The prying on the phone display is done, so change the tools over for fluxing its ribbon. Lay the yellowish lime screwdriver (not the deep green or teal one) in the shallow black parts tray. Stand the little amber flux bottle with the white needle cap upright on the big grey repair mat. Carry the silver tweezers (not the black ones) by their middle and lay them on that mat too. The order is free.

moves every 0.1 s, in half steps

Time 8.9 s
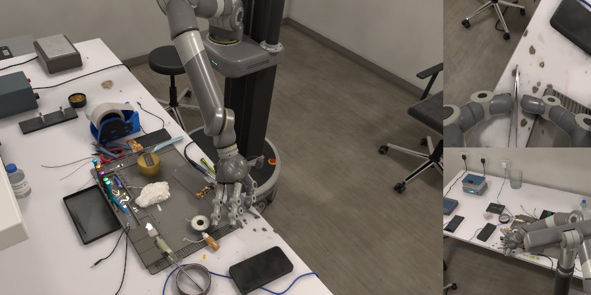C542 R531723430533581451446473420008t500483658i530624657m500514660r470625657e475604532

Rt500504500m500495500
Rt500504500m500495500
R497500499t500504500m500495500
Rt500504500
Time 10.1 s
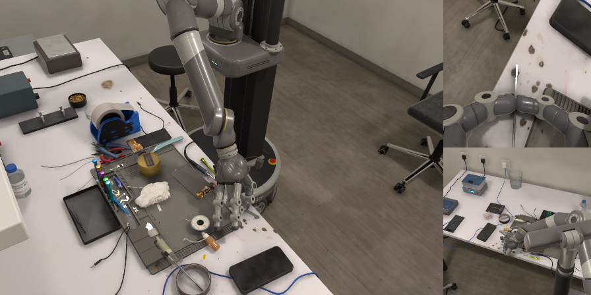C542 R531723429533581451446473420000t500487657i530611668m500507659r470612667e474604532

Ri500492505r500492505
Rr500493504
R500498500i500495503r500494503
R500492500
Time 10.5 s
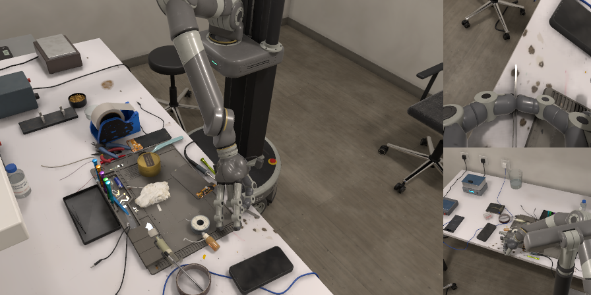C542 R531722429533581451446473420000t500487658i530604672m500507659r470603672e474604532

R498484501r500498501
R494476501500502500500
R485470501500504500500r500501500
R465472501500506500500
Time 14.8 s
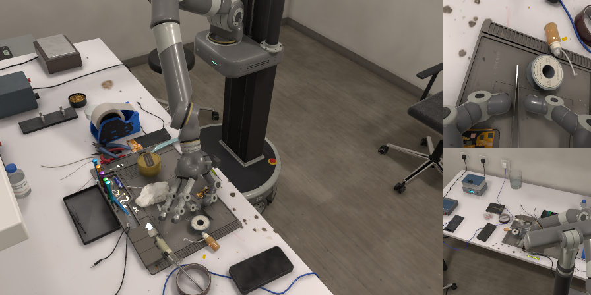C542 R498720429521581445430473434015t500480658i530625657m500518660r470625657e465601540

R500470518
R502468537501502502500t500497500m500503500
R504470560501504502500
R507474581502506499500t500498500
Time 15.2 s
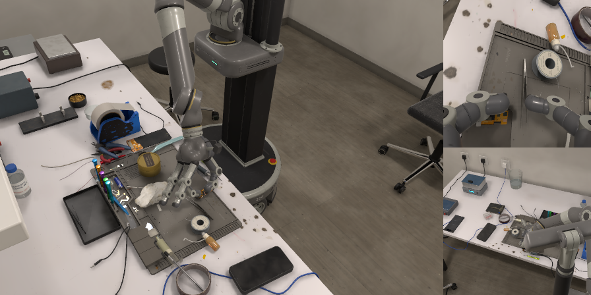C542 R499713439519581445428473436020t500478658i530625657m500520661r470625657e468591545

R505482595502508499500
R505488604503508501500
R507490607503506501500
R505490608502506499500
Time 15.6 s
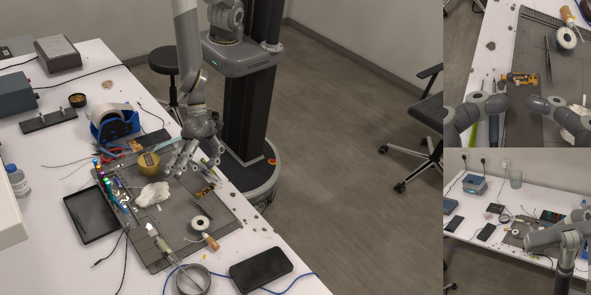C542 R499710462516581444425473440020t500478658i530625657m500521661r470625657e478575555

R505490604502508499500e549446543
R507492594503508501500
R507494576
R501496559502504499500
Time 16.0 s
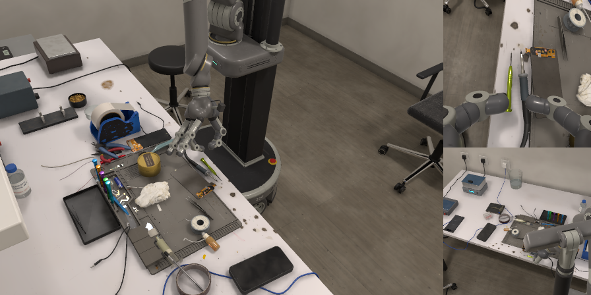C542 R500708479513582444422473443020t500478658i530625657m500521661r470625657e487565564

R500498533
hold
hold
hold
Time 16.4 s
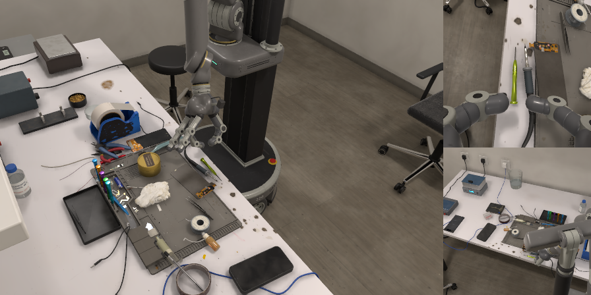C542 R500708483513582444421474444020t500478658i530625657m500521661r470625657e488563566

R502510490
R506522480501498502500
R508532474
R508534474500498500500
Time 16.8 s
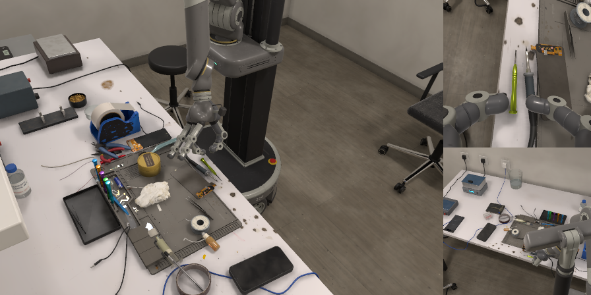C542 R501713480513582445422474443020t500478658i530625657m500521661r470625657e488566560

R505534478500498500500
R502534481500498500500
R502528490
R500522496
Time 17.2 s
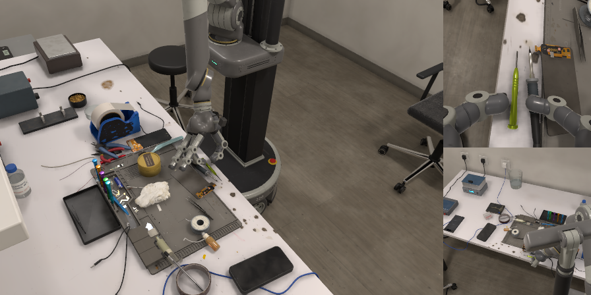C542 R502720476514582445423474442020t500478658i530625657m500521661r470625657e487572553

R500516500
R500512500
R500508500
R500506500
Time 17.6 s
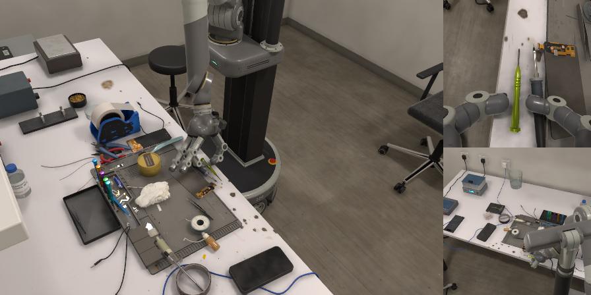C542 R502723476514582445423474442020t500478657i530625657m500521660r470625657e487574550

hold
R500504500t500499501
Rt500504501m500495500
hold
Rm500495499
Rt500503501m500495500
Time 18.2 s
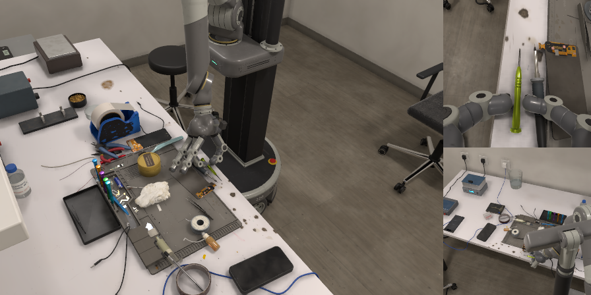C542 R502723476514582445423474442012t500482657i530625657m500517660r470625657e487574550

Rm500495500
Rt500503501m500495500
Rt500503501m500495500
Rt500503501m500495500
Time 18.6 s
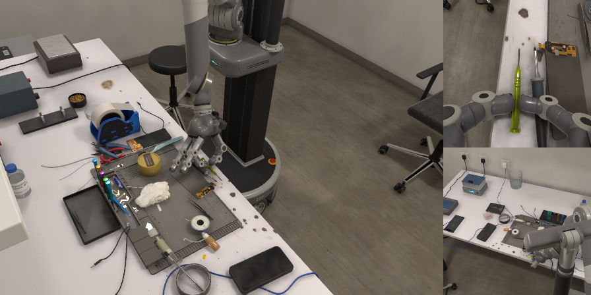C542 R502723476514582445423474442003t500485658i530625657m500511660r470625657e487574550

Rt500499500m500499499
Rt500500499i500499501m500496497r500499501
Rt500502498i500494505m500494495r500496503
Rt500504498i500493506m500492495r500491507
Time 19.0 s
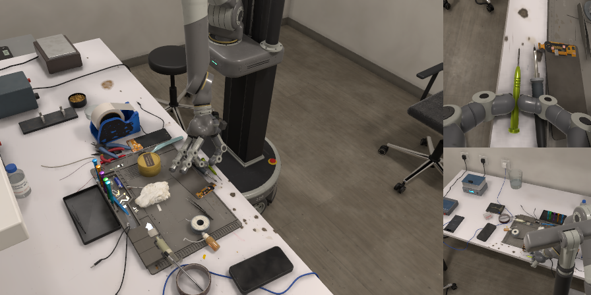C542 R502723475514582445423474442003t500485657i530623658m500511660r470623658e487574550

Ri500492506
Ri500492506r500492506
Ri500492506r500492506
Ri500492505r500492505
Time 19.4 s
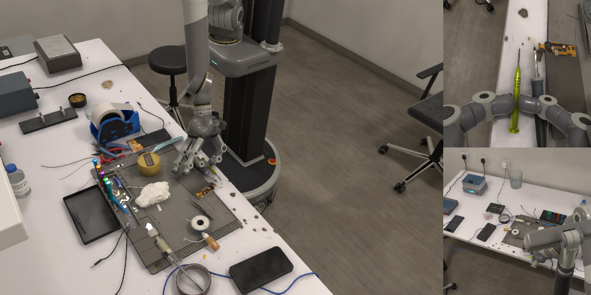C542 R502723475514582445423474442003t500485657i530613666m500511660r470613666e487574550

Ri500492505r500492505
R500496500i500492505r500492505
R498488501i500492505r500492505
R497474499i500492505m500493496r500492505
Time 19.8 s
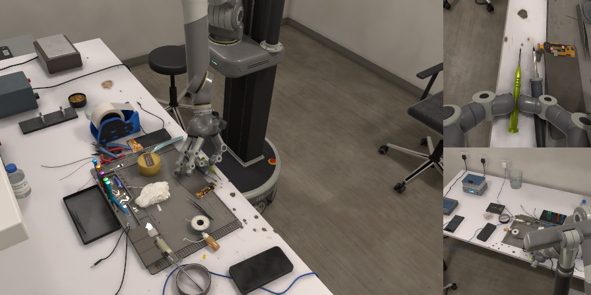C542 R502722475514582445423474442002t500485658i530603672m500510660r470603672e487574551

R495460498t500502499i500495502m500495498r500495502
R486450493500498500500i500500499m500496498r500500499
R473450489500496500500i500504497r500504497e467482547
R461454483500494500500i500506497r500506497e449492546
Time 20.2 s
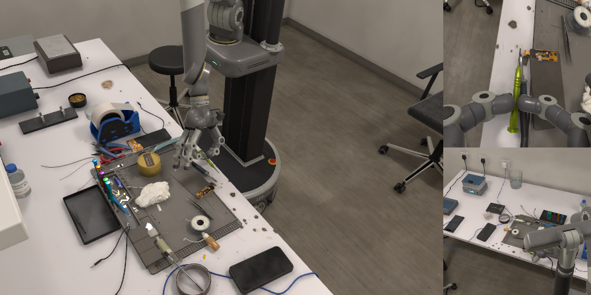C542 R499712474514582445424474441002t500485658i530600673m500510660r470600674e484569560

R455462479500494500500r500505498e427506546
R449470477i500503498r500503498
R449474476499496498500r500502499
R441472473497494499500
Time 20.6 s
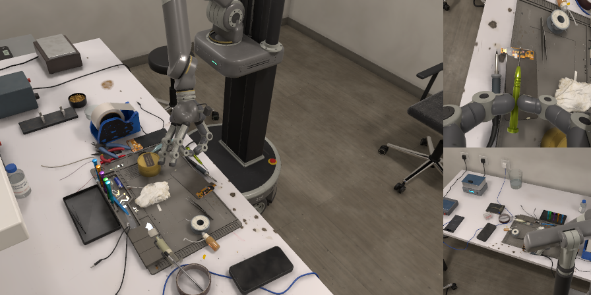C542 R489705469516582446426474438002t500485658i530604671m500510660r470605671e466572569

R427468468498494501500r500501500e401550549
R421466464500494500500t500503498i500498502m500494497r500497502e410556545
R417464460499494498500i500495503m500495497r500495503
R408462460497492499500
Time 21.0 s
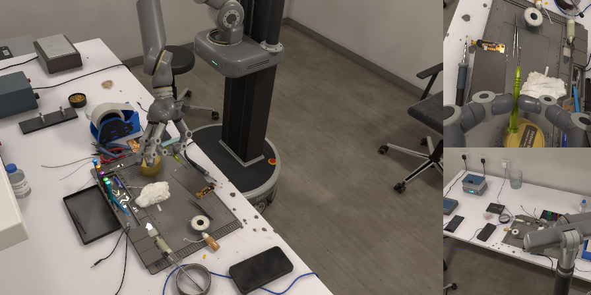C542 R474698462518582446428473436002t500485658i530604671m500510660r470605672e446584579

R405460459498492501500i500494503m500494496r500496502
R407462458498492501500t500504498i500495502m500493496r500496502
R409468457498494501500i500496502r500496502
R404474457498494501500i500497502r500496502e470558488
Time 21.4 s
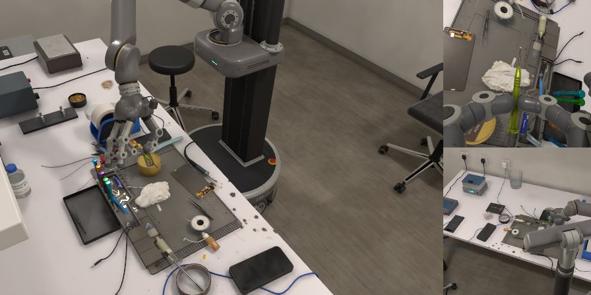C542 R451689452521582446433472431002t500485658i530597675m500510660r470599675e435597581

R404480457498492501500i500498501m500494497e474562477
R402486456498492501500t500503498e482560467
R400488457499494503500t500504498r500498500e491556458
R403490459499494503500t500502499i500501499m500496498r500499500
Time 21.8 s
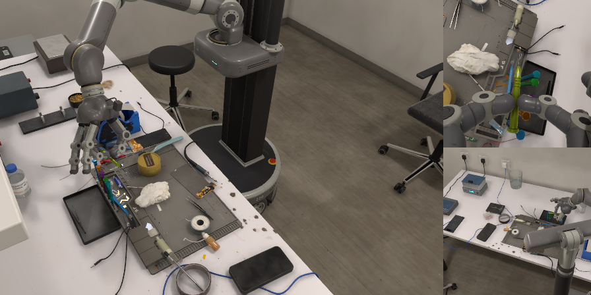C542 R429685442524582447437472428002t500485658i530595676m500510660r470596676e431611574

R411492462498496501500i500504498m500495497r500503498
R418496463498496501500t500503498
R427506468499496503500t500504498i500502500m500494497r500502499
R436518473499498503500i500499501m500493496r500499501
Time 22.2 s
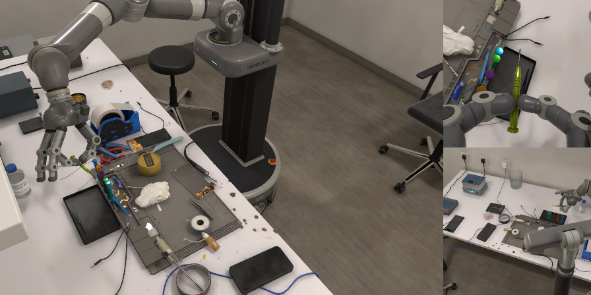C542 R413685435526581448440472425002t500485658i530598674m500510660r470598674e435622560

R453536480499498503500i500497501m500492496r500498501
R470556488i500497501m500493496r500497501
R483572492i500498501
R494580496r500499501
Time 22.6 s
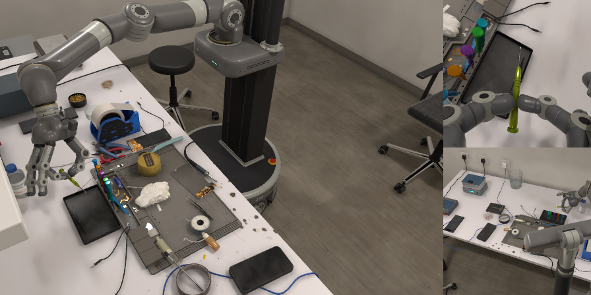C542 R404697431527581448442471424002t500485658i530596676m500510660r470595676e439634550

R497578499t500503499i500501500m500496498r500501500
R498568501t500502499i500505497r500505498
R498552501i500507496m500497498r500507497
R500538500i500508496r500508496
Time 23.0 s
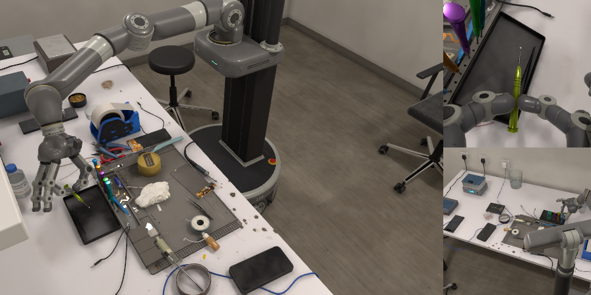C542 R404711431526581448442471424002t500485658i530598675m500510660r470598675e438642550

R500520500i500506497r500506496
Ri500504498r500504497
R500500500
Ri500502499r500502499
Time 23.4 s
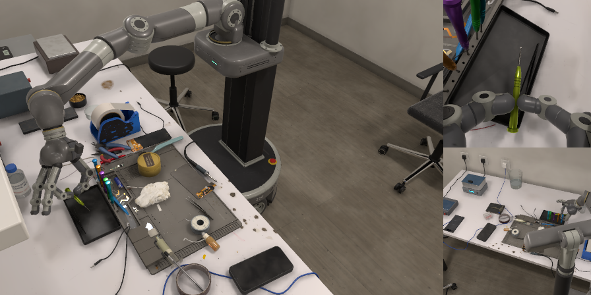C542 R404714431526581448442470424002t500485658i530605671m500510660r470605671e438643550

hold
R502502499
R505508496
R507516492
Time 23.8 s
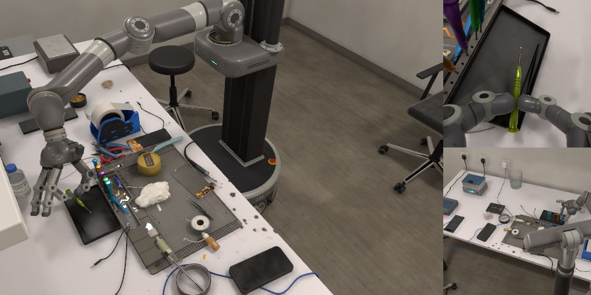C542 R405715431526581448442471424002t500485658i530607670m500510660r470607670e439644549

R508520489
R507522492
R503522496498500501500
R501518497
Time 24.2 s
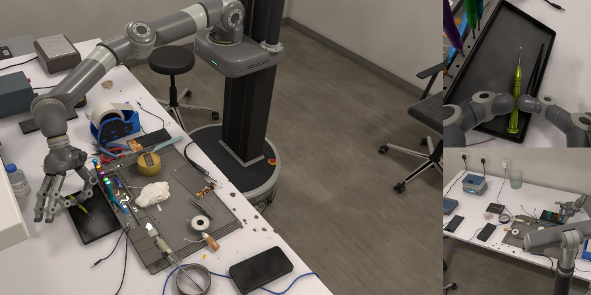C542 R406721429526581448442470424002t500485658i530607670m500510660r470606670e440647547

R500510500
R500504500
Rt500502498
hold
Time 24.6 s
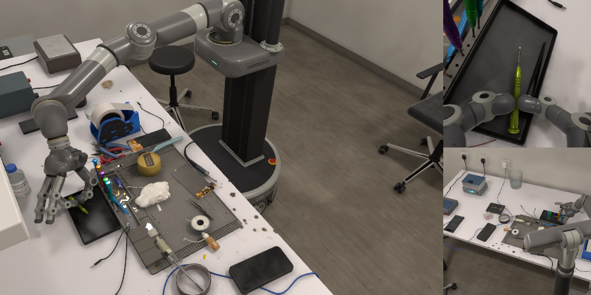C542 R406721429526581448442470425002t500485658i530607670m500510660r470606670e440648547

Rt500503498i500498501m500495497r500498501
R500502500i500496502r500496502
Rt500501500i500498501m500497499r500498501
Rt500499500i500502499m500501500r500502499
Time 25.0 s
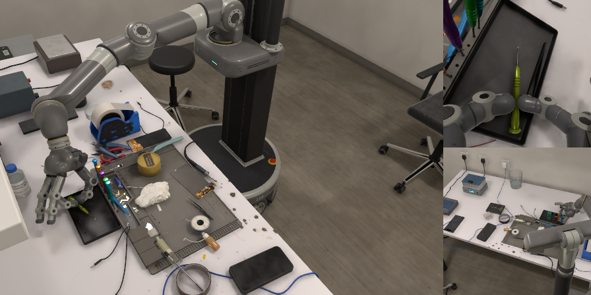C542 R406721429526581448442470425002t500485657i530604672m500511661r470604671e440648547

Rt500498500m500502500
Rt500496500i500502499m500503500r500502499
Rt500495500m500505500
Rt500495501
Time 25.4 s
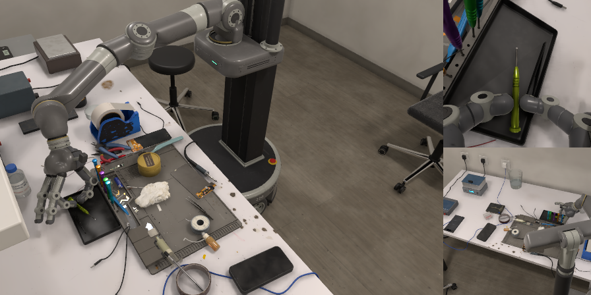C542 R406721429526581448442470425007t500483657i530606671m500513661r470606670e440648547

Rt500495501
Rt500495501
hold
hold
Rt500496502
R500502500
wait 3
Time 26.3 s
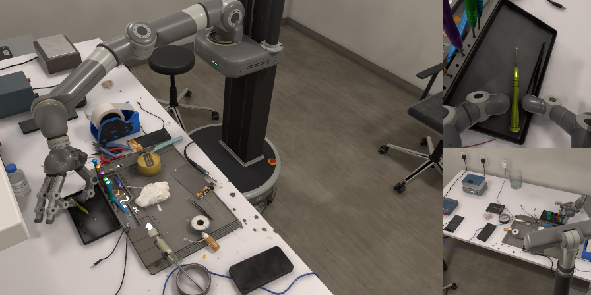C542 R406721429526581448442470424015t500478657i530606671m500516661r470606670e440648547

R500494500
R498482501t500499501
R495462504t500501501i500504497m500501500r500504497
R494446505t500503500i500511492r500511493e489478510
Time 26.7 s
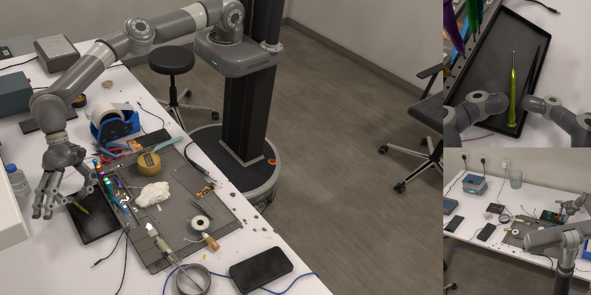C542 R406717429526581448442470424016t500477658i530607670m500516661r470607670e439645548

R494430505i500514490r500512492
R497418504t500503499i500511492r500512491
R499408503i500508494r500508493
R500408500i500505496r500506495
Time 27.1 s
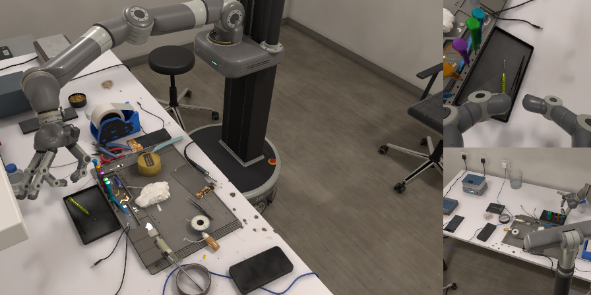C542 R405697430526581447442470425013t500480658i530622659m500517661r470622659e438636551

R503412496
R503416496
R503430496i500501499
R503448496
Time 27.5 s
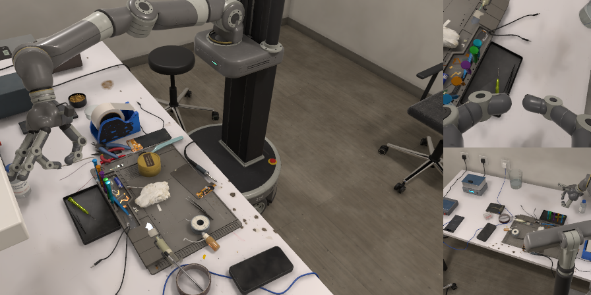C542 R405680429526581447442470425013t500481658i530624657m500517661r470624657e442628548

R502474499
R502492499
hold
hold
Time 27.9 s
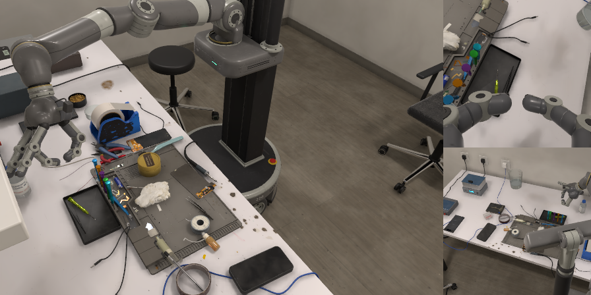C542 R405678429526581448442470425013t500481658i530625657m500517661r470624657e443627547

Rt500500501
Rt500492509m500509507
Rt500471519m500531518
Rt500444520m500550519
Rt500441511m500557510
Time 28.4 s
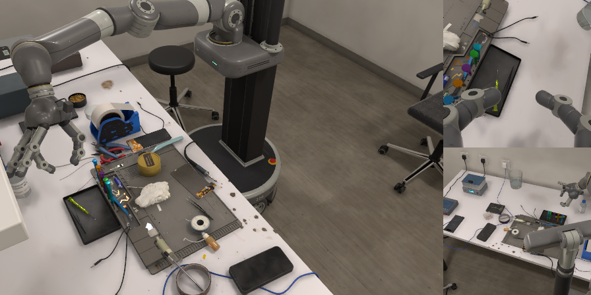C542 R405678429526581448442470425067t500456676i530625657m500546678r470624657e443627547

Rt500454501
Rt500474496m500525497
Rt500487496m500512497
hold
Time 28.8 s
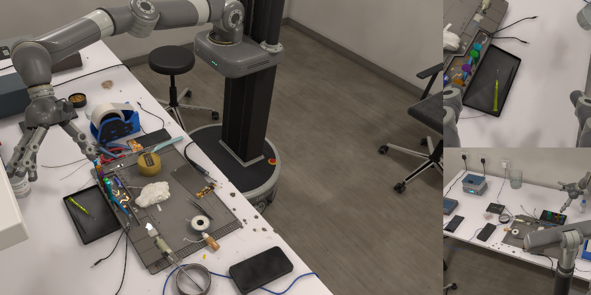C542 R405678429526581448442470425153t500410677i530625657m500589679r470624657e443627547

Rt500501499m500497499
R504496498496498506500t500510500m500488500
R508492498491498513500t500511500m500488500
R513486498488500517500t500510499m500489499
